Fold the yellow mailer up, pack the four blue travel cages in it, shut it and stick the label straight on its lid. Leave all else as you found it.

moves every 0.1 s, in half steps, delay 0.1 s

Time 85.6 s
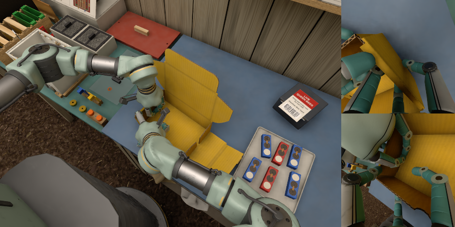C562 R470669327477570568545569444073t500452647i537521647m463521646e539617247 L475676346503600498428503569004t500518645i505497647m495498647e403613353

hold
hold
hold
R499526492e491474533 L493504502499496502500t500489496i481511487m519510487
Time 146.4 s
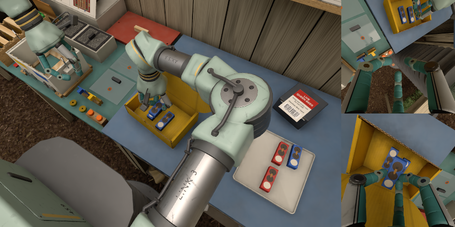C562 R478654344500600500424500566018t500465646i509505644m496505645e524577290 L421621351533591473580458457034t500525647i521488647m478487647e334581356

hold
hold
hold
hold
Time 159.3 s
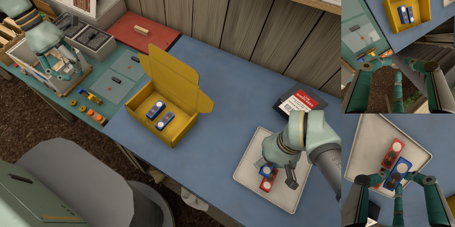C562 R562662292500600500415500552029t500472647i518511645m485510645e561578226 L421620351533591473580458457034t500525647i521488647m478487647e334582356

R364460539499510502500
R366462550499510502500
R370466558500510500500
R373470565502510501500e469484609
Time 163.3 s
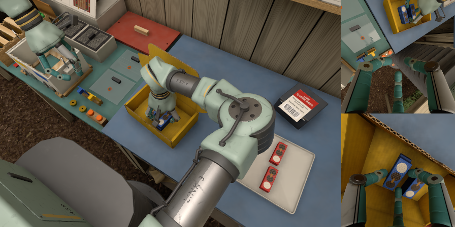C562 R486671338500600500425500566052t500466646i529517646m471517646e529589288 L421621351533591473580458457034t500525647i521488647m478487647e334581356

Ri501501500
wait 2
R501470496t500504500i497498500m503498500
R503442492i492495500
R508410489t500505500i497498500e509436487
R513396480500496500500t500504500i497498500m503498500
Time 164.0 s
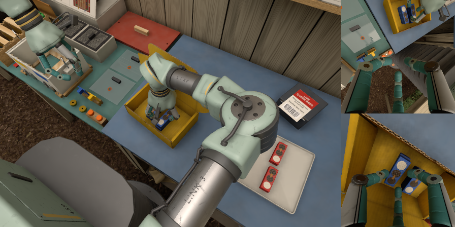C562 R486666338500600500425500566045t500469646i525515646m473516646e529586287 L421621351533591473580458457034t500525647i521488647m478487647e334582356

R524390468502476501500t500504500i497498500m503498500
R534390453502450501500t500504500m503498500
R552400439504412501500m503498500
R566414427507384500500t500503499i497498499m503498499
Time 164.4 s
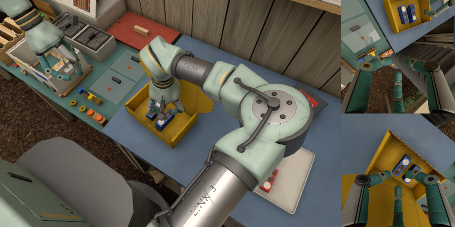C562 R490648333500600501415499552037t500474646i522513646m476514646e534573281 L421621351533591473580458457034t500525647i521488647m478487647e334581356

R577432420507368500500t500501500i500500501m502499500
R582446419507364500500t500502499i498499499m502499499
R587456423507368500500t500499501i501500501m500500501
R588466428507372500500t500502500i497498499m502499500
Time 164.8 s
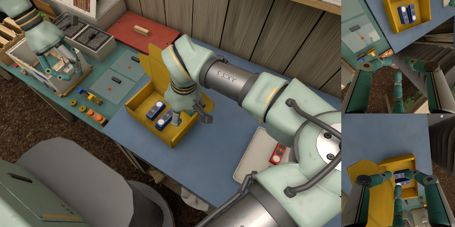C562 R503636320497600505402498480033t500476646i521512646m479512646e544563264 L421620351533591473580458457034t500525647i521488647m478487647e334581356

R590470432508374499500t500505499i493496498m506496498
R590474435510376497500t500499500i501501500m500500501e533488398
R594476440512376494500m498501501e528492401
R592478449515378493500e521496411
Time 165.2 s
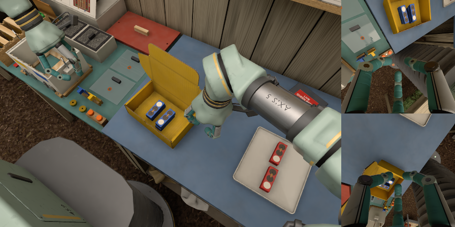C562 R518631309493600507441502419028t500477646i518510645m481511646e552560245 L421620351533591473580458457034t500525647i521488647m478487647e334582356

R591480458515380493500
R586482471515380493500
R580482482516378492500
R570482497516376492500
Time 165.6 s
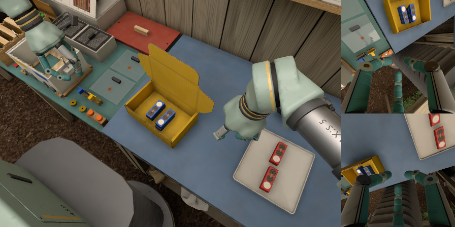C562 R534628303491599510507511401034t500475646i522513646m478512647e556560230 L421620351533591473580458457034t500525647i521488647m478487647e334581356

R558482506516374492500
R541486508513392492500
R522490507509428494500
hold
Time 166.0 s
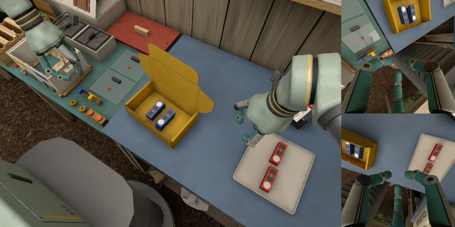C562 R543626304487599511569517429034t500475646i522513646m478512647e557561227 L422620351533591473580458457034t500525647i521488647m478487647e334581356

hold
hold
R500498497
R501498498
R502498501 B499501499
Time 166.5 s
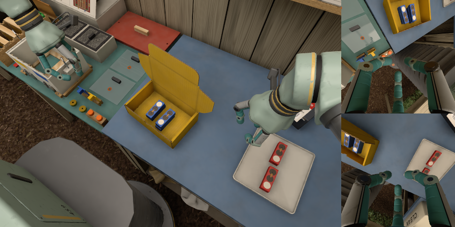C562 R544626304487599511574517435034t500475646i522513646m478512647e557561227 L421620351533591473580458457034t500525647i521488647m478487647e334581356

R505498504 B497503497
R507498508500498500500 B496505496
R509496512 B495506494
R513496517500496500500 B494508493
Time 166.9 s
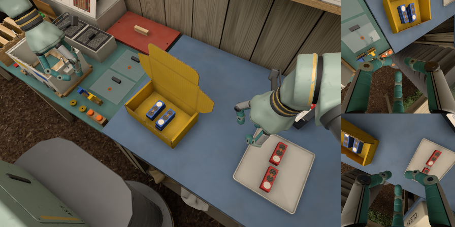C562 R544626304487599511574517435034t500475646i522513646m478512647e555561227 L421620351532591473580458456034t500525647i521488647m478487647e333581357

R517498520500496500500 B492509491
R519498521500496500500 B491511491
R521498523500496500500 B490511490
R522496524500494500500 B490512489
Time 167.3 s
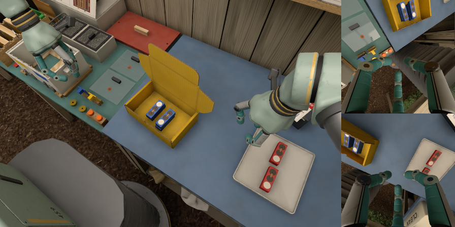C562 R544626304487599511574517435034t500475646i522513646m478512647e550561227 L419620350532591472579458454034t500525647i521488647m478487647e331581358

R524496528 B489513488
R527498527501494498500 B489514488
R526500529501494498500 B488514488
R526498529501494498500 B489513488
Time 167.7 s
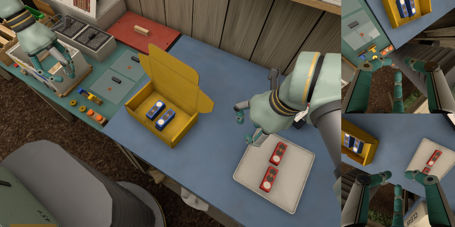C562 R544626304487599511574517435034t500475646i522513646m478512647e542561227 L415620349531591471577458452034t500525647i521488647m478487647e329581360

R527496527500494500500 B489513488
R527496525 B490512488
R525498523500496500500 B490512489
R522498521501496498500 B491511490
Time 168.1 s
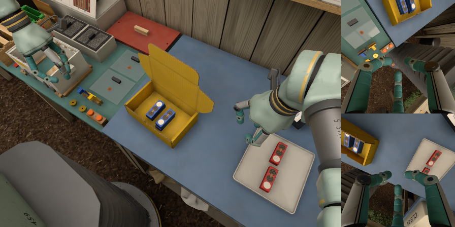C562 R544626304487599511574517435034t500475646i522513646m478512647e534562229 L412620349530591470575458449034t500525647i521488647m478487647e326581362

R520498520501496498500 B491510491
R517498517500496500500 B493509492
R515498513500496500500 B494507493
R512498511 B495506495
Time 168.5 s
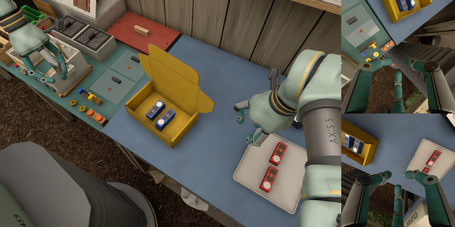C562 R544626304487599511574517435034t500475646i522513646m478512647e528562230 L410620348529591469574458448034t500525647i521488647m478487647e324581364

R508498509 B496504496
hold
R501498498
hold
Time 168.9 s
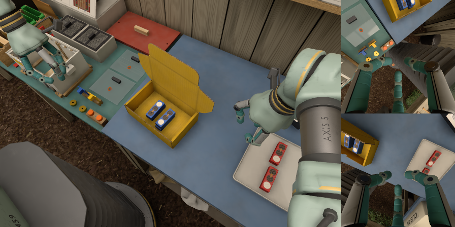C562 R544625304487599511574517435034t500475646i522513646m478512647e525563232 L409620348529591469574458447034t500525647i521488647m478487647e323581365

hold
hold
hold
R484494511512470494500 L515492513516512499500
